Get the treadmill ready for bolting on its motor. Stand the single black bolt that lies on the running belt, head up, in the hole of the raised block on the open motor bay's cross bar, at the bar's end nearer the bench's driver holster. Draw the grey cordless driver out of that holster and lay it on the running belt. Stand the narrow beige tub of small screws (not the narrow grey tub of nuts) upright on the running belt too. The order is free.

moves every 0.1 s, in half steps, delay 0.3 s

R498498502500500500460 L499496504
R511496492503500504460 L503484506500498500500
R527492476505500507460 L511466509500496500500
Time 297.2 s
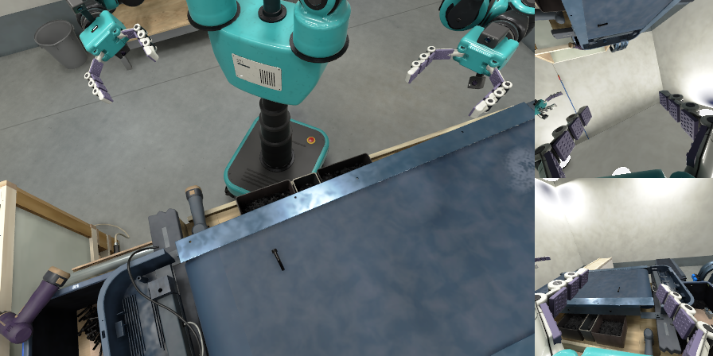C564 R424608354553507416420537453116e430529454 L568611340427507432567492427116e559534415

R552490454508500513460 L518450514500494500500
R572486434513500518460 L522440515500494500500
R586486422515500522461 L525436517498492500500
R591484415516502526500 L524434515498492500500
R593482413516502526500 L522436515498492500500
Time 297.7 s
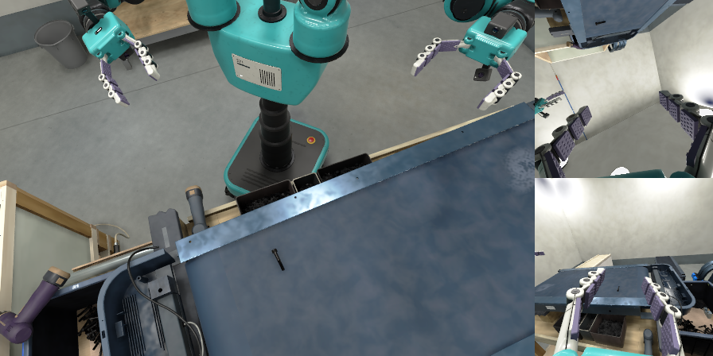C564 R430607349553513416418534454068e433528456 L571606341428507431569493428116e556533417

R595482412516502526500 L520438515500492500500
R595480412516500526500 L516450512
R595480412516500526500
R595480410516500526500 L505486505498498502500
R597482410515500524500 L501494504
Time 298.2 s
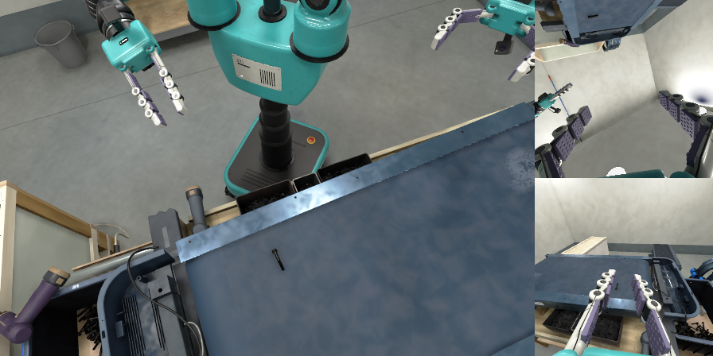C564 R449605331548532419413524458032e442526462 L576593343432508427573492432116e546529424

R597482410513500524500
R595482412513500524500
R593480413516502526500
R593480413516502526500
R584482422513502522500
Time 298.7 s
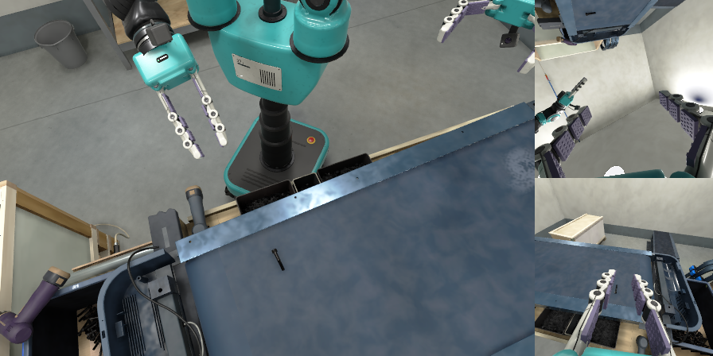C564 R470602312541550423409512459032e445527457 L577591344433507426574493433116e543528425

R568486436510500517500
R545488460506500511500
hold
hold
R500496502
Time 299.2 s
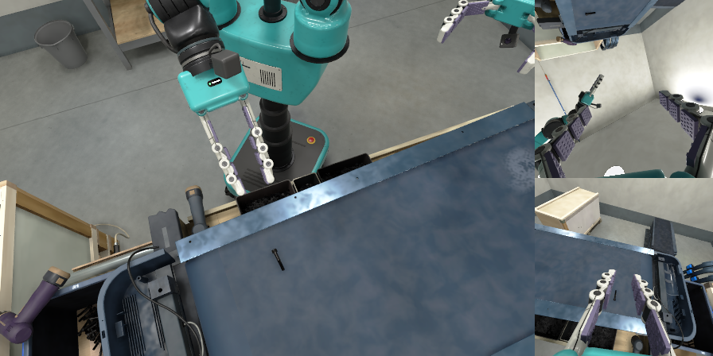C564 R487599295531563429408501461032e450531443 L577591343433507426574493433116e543528425

hold
R500498502500500500500
hold
hold
hold
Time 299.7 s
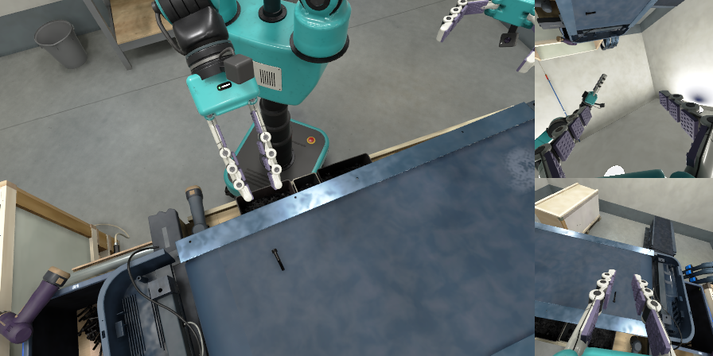C564 R489599293530564429408500461032e451532440 L576591344433507426574493433116e543528425

R497494506 L499494506
R497492506 L499492506
hold
hold
R499496504 L499496504
hold
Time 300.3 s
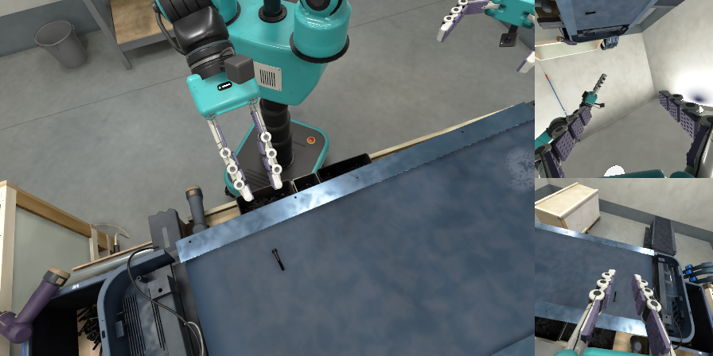C564 R489599294530564430408500461032e451532440 L576591344433507426574493433116e543528425

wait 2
R499502504 L499502504
R499510504e502514498 L499510504e502514498
R499520504e502528498 L499522504e502526500
R498532502e500540498 L499532504e500540500
R498540502e502548498 L498542502e500548500
R499552504e501554496 L498550502e506552497
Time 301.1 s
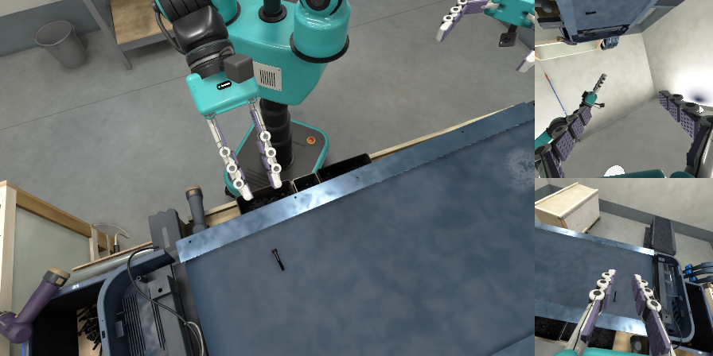C564 R489599294530564429408500461032e451532441 L576591344433507426574493433116e543528425

R499560504e501556494 L498560502e511556494
R501562504e501556494 L499560504e511556494
R500556502e501556494 L499556504e508556497
R500550502e501556496 L499552504e504554497
R499548504e502554498 L499550504e504554497
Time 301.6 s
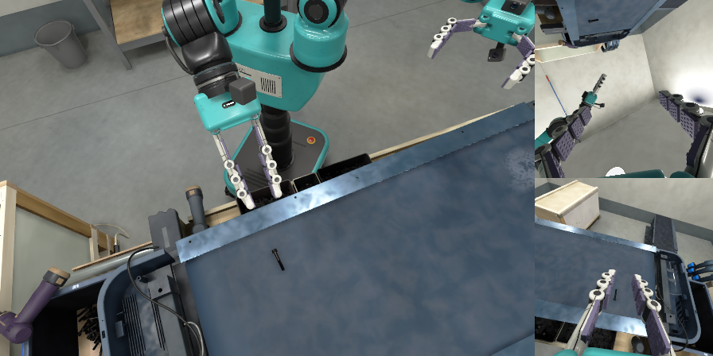C564 R489609294530564429408500461032e451542440 L576601344433507426574493433116e544538425

R499548504e500554498 L499548504e502554500
R499550504e500554498 L501550504e502554498
R499548504e500554498 L500548502e502554500
R498550502e501554496 L500550502e504554497
R498548502e502554498 L498548502e502554498
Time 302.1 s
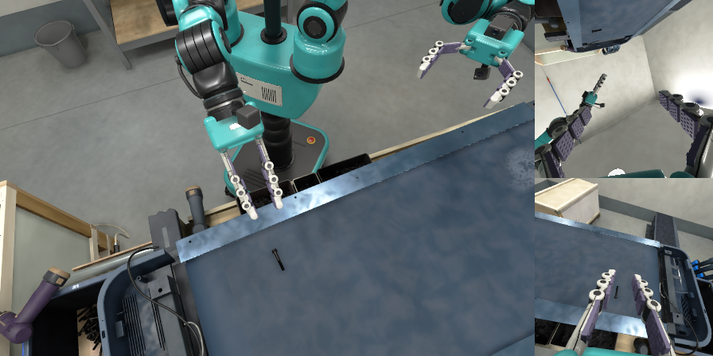C564 R489621294530564429408500461032e451553440 L576613344433507426574493433116e544549425

R498548502e500554498 L499548504e500554500
R499550504e502554498 L499550504e502554500
R499548504e500554498 L499550504e502554500
R499550504e502554498 L499552504e504554497
R500548502e502554498 L498548502e502554500
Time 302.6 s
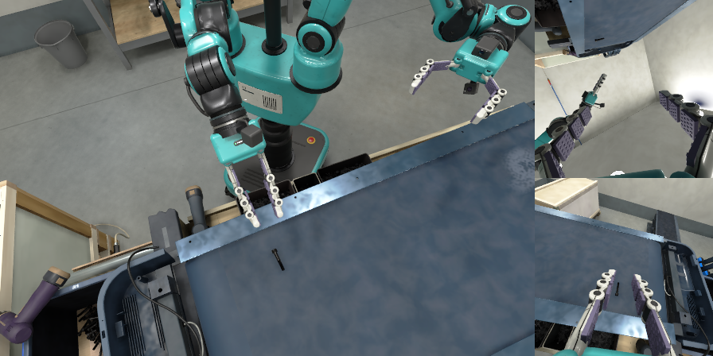C564 R489632294530564429408500461032e451564440 L576624344433507426574493433116e544560425

R500550502e501554496 L498548502e502554498
R498546502e502554498 L498546502e500554500
R499550504e500554498 L499550504e502554498
R499548504e500554498 L501550504e502554498
R499550504e502554498 L501550504e504554497
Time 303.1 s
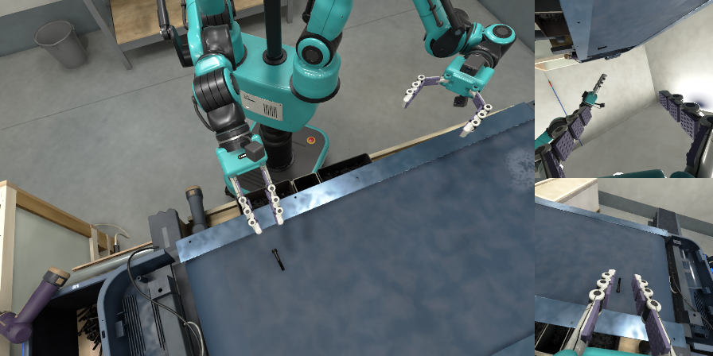C564 R489644294530564429408500461032e451575440 L576635344433507426574493433116e544571425

R500550502e502554498 L500550502e502554498
R498548502e502554498 L498548502e500554500
R498548502e500554498 L498548502e500554500
R499548504e500554498 L499548504e500554500
R499544504e500554500 L499544504e496554501
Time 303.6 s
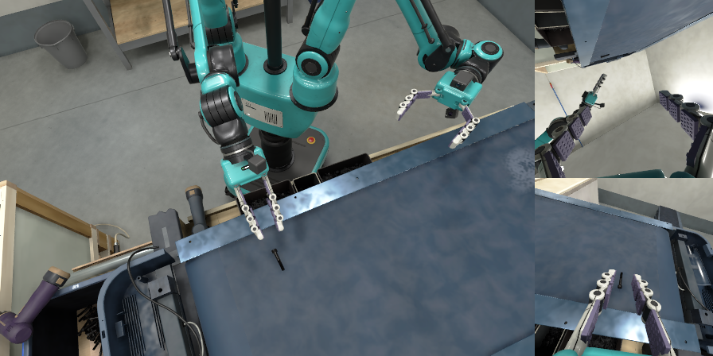C564 R489655294530564429408500461032e451586440 L576646344433507426574493433116e544582425

R501536504e500552502 L499536504e492550503
R500524502e500540500 L498524502e494538503
R500514502e500524498 L498514502e498524500
hold
hold
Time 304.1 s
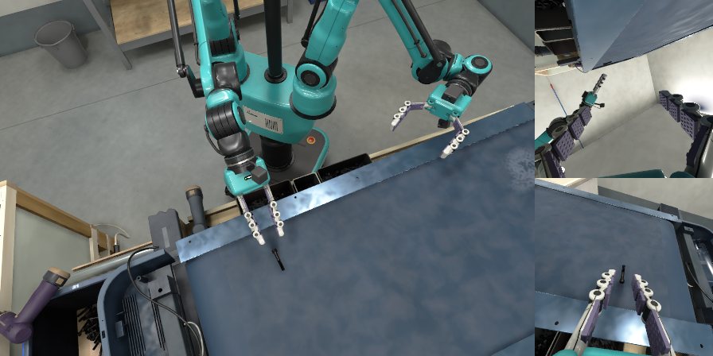C564 R489665294530564429408500461032e451597440 L576657344433507426574493433116e543593425

hold
hold
R502518488500496500500
R504538473500494500500
R506548469500494500500
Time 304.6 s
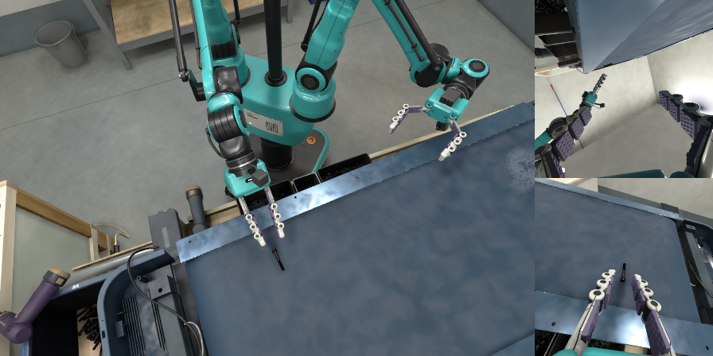C564 R489667294530564429408500461032e451600441 L576659344433507426574493433116e543596426

R507544475500494500500
R504536485
R501528494
hold
R500506500
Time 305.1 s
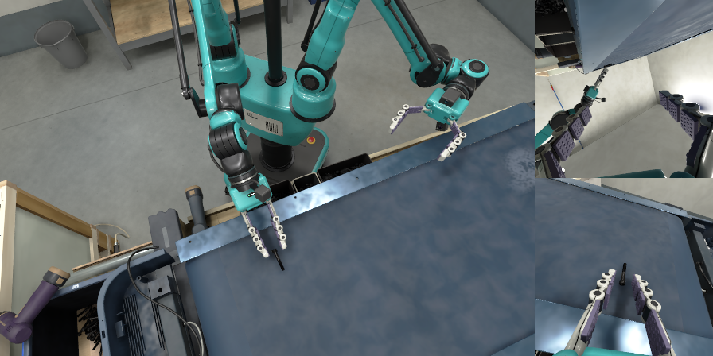C564 R490675289533564431410500457032e452603434 L576659344433507426574493433116e543596426

R500500502
R500498502500500500468
hold
hold
hold
hold
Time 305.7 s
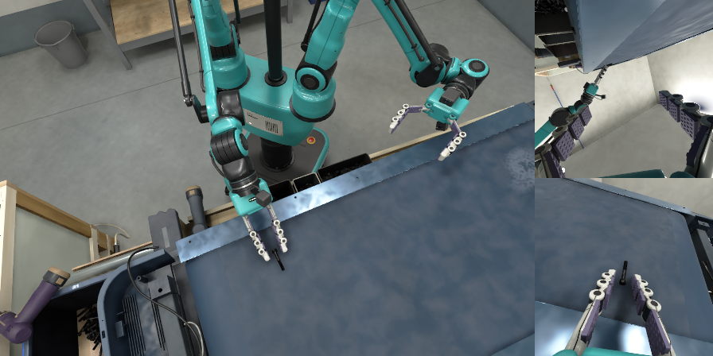C564 R490678288533564431410500457032e453604431 L576659344433507426574493433116e543596426

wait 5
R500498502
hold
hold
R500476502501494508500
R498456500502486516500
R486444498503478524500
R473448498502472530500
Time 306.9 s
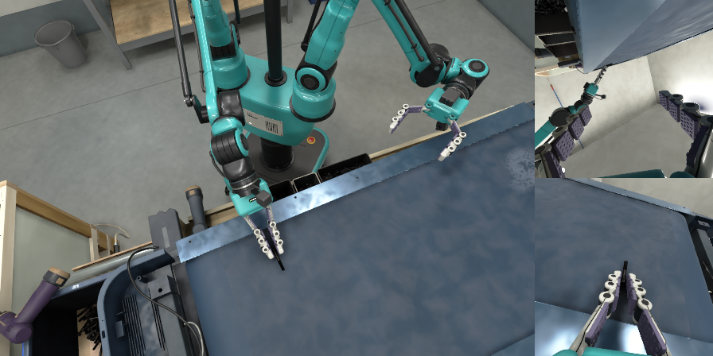C564 R491678288533564431410500457012e453604431 L576659344433507426574493433116e543596426

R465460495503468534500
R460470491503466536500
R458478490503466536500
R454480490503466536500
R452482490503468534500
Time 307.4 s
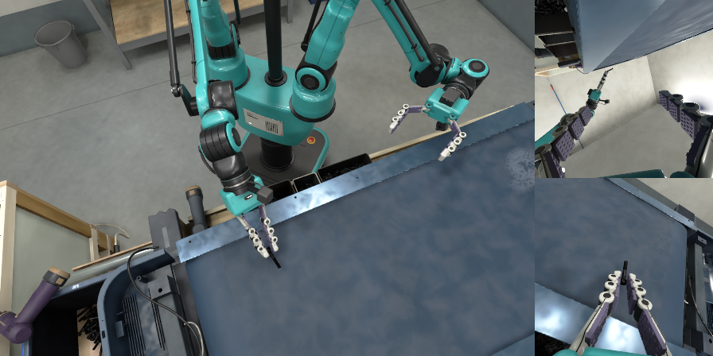C564 R487669287531572438420484442012e452605431 L576659344433507426574493433116e543596426

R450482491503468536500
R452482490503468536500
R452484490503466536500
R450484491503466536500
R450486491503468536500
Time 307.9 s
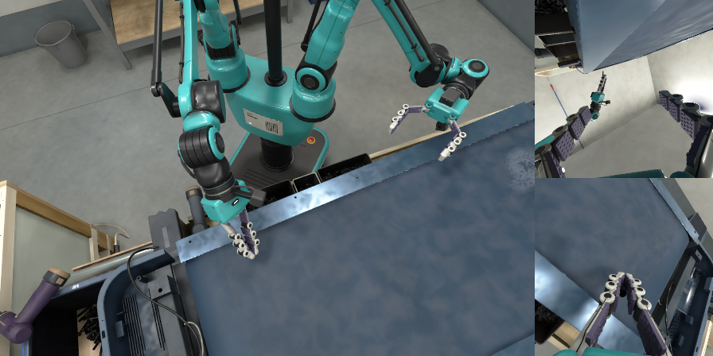C564 R477666284525581447443468424008e451608425 L576659344433507426574493433116e543596426

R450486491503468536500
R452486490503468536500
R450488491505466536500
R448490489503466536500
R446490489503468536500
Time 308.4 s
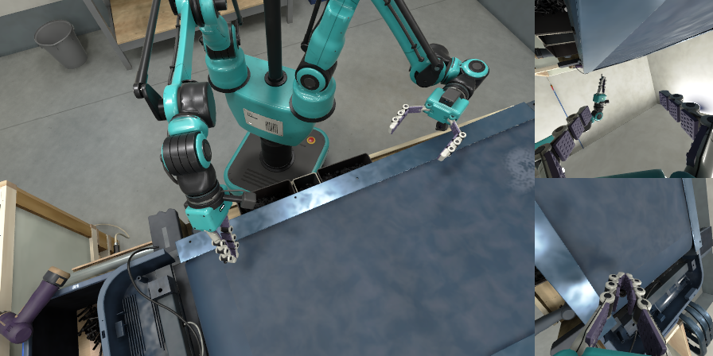C564 R467663281515587453473458413008e450612418 L576659344433507426574493433116e543596426

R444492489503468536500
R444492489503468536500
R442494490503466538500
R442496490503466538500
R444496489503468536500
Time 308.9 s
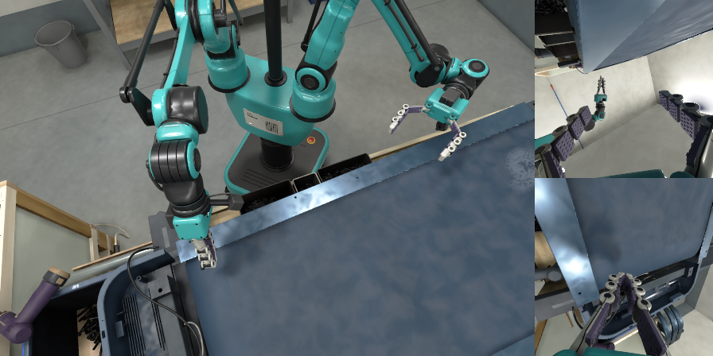C564 R457662278503591458506458410008e449618412 L576659344433507426574493433116e543596426

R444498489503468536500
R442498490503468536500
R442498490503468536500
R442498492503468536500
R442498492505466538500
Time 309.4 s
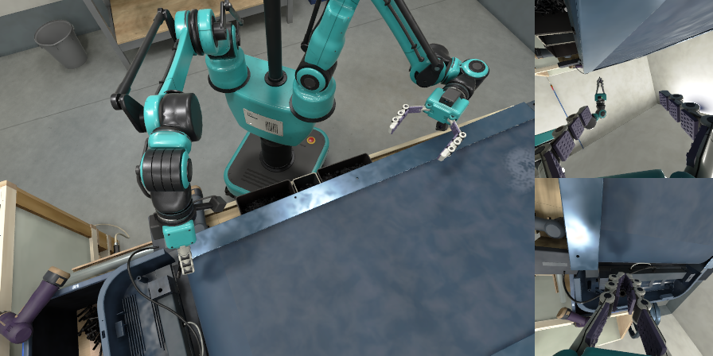C564 R445662275489590459538466414008e448623407 L576659344433507426574493433116e543596426

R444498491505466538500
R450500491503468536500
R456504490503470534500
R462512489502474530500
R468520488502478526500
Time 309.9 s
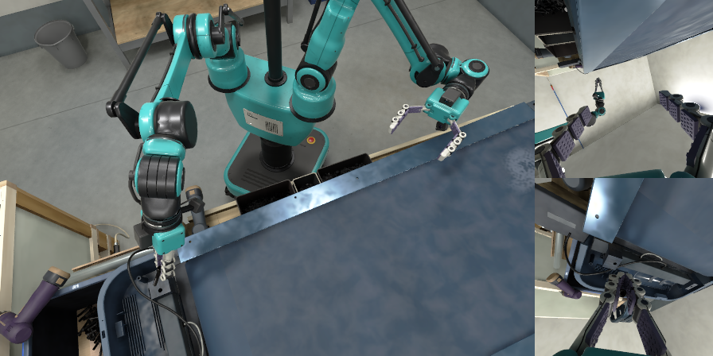C564 R433662272476587457565481426008e447625405 L576659344433507426574493433116e543596426

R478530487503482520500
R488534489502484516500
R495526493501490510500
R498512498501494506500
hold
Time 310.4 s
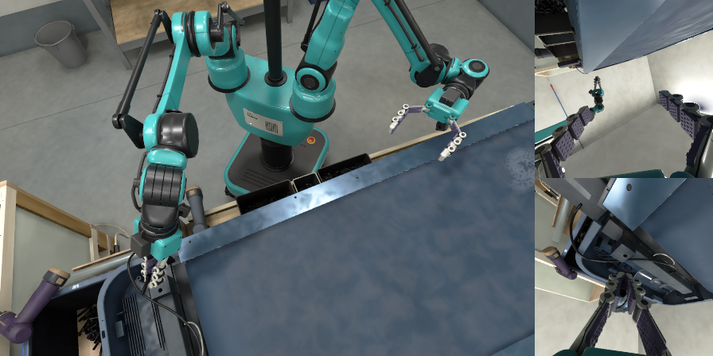C564 R426667269467582453579496439008e446624406 L576659344433507426574493433116e543596426

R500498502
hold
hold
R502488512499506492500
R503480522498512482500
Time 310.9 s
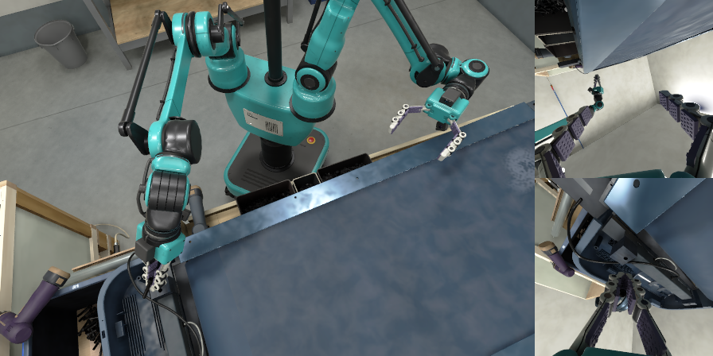C564 R426670268466581452581500442008e446624406 L576659344433507426574493433116e543596426

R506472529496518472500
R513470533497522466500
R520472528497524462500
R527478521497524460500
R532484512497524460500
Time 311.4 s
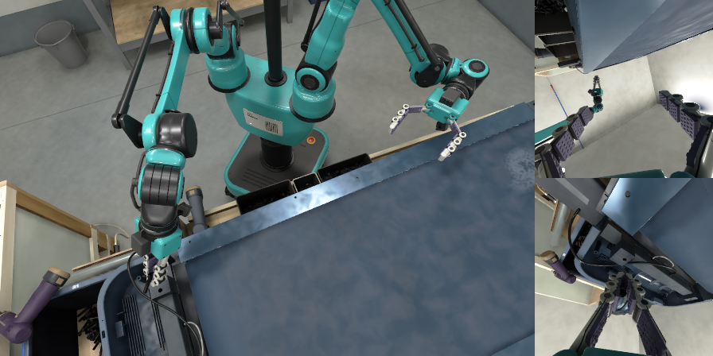C564 R427667271471584454576491436008e446622407 L576659344433507426574493433116e543596426

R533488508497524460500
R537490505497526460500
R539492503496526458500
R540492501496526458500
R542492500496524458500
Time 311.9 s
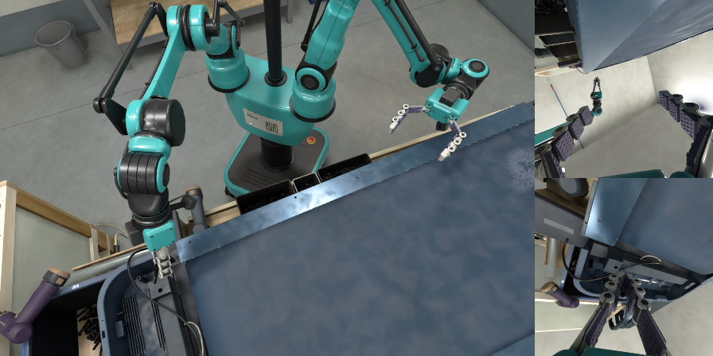C564 R433664274487589456558471424008e444621408 L576659344433507426574493433116e543596426

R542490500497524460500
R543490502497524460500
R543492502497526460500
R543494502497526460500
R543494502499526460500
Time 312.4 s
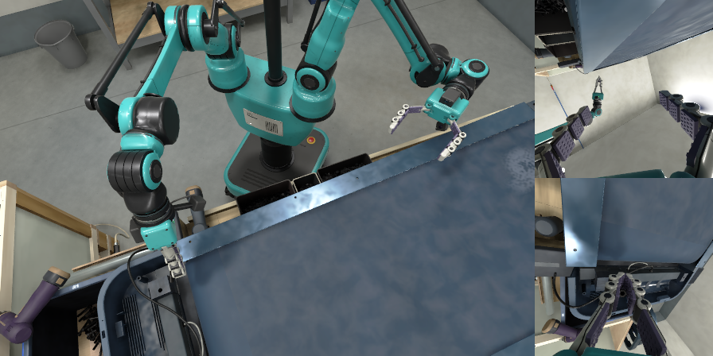C564 R442663274506589455532456416008e443621408 L576659344433507426574493433116e543596426

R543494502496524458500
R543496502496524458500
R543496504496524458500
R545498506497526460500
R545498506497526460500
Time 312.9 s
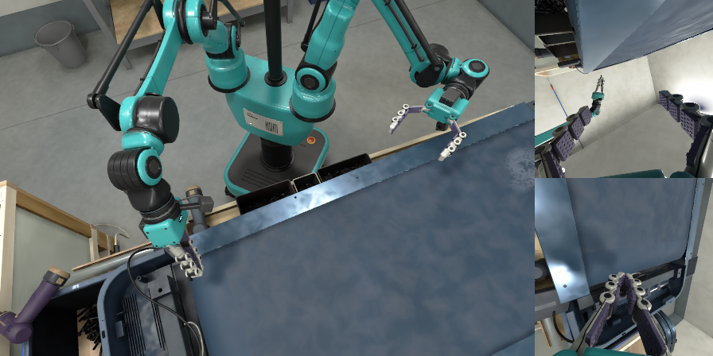C564 R451662274522584451502449414008e443618411 L576659344433507426574493433116e543596426

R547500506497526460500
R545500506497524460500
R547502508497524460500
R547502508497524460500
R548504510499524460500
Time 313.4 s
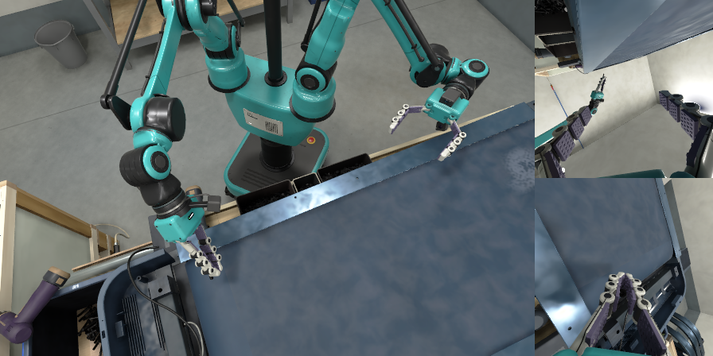C564 R461663274536575444471451417008e443613417 L576659344433507426574493433116e543596426

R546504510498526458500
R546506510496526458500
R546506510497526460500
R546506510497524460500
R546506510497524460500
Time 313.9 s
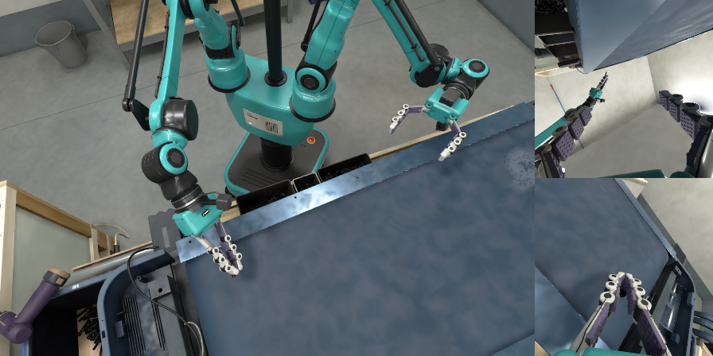C564 R471664276545562435444463426008e444610422 L576659344433507426574493433116e543596426

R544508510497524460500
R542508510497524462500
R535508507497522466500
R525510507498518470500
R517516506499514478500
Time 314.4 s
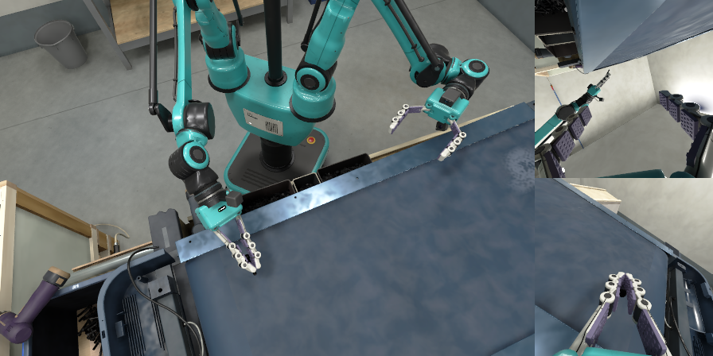C564 R480667277548547426423481439008e447607426 L576659344433507426574493433116e543596426

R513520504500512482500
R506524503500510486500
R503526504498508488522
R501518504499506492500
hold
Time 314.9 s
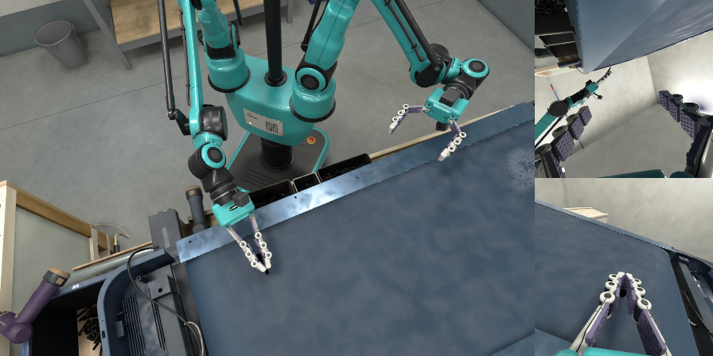C564 R485671278546537420414496449008e449607426 L576659344433507426574493433116e543596426

hold
hold
hold
R499496504
R495492511506500503500
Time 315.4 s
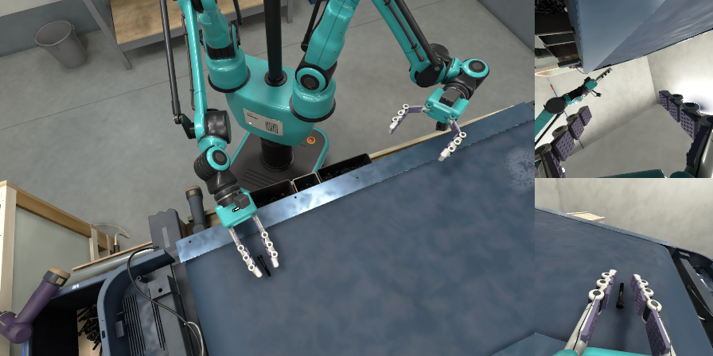C564 R486674278545535418412500452032e449608425 L576659344433507426574493433116e543596426

R489488520513500506500
R482482531522500511500
R477478539528500514500
R476474546533500518500
R476474548533500518500
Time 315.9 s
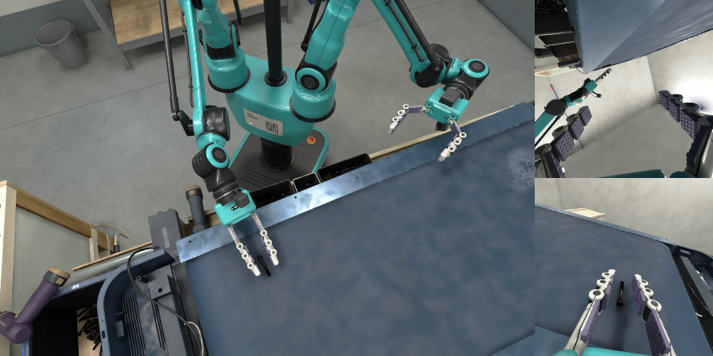C564 R485673280545539420413500452032e449607427 L576659344433507426574493433116e543596426

R477476541528500516500
R482480533522500511500
R489486520513500506500
R493492511506500503500
hold
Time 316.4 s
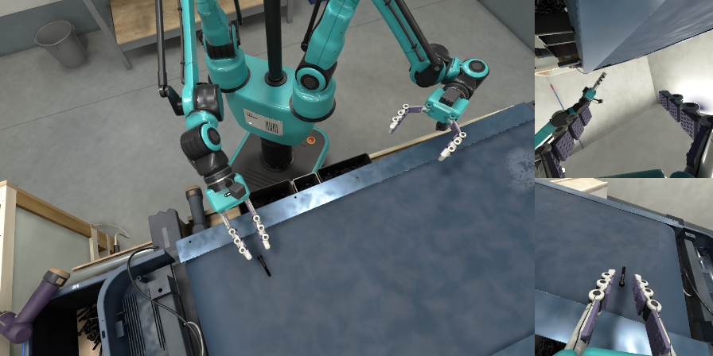C564 R480669288539561430413500451033e448603434 L576659344433507426574493433116e543596426

hold
hold
R507516489
R513534476
R516542472
R513538476500498500500
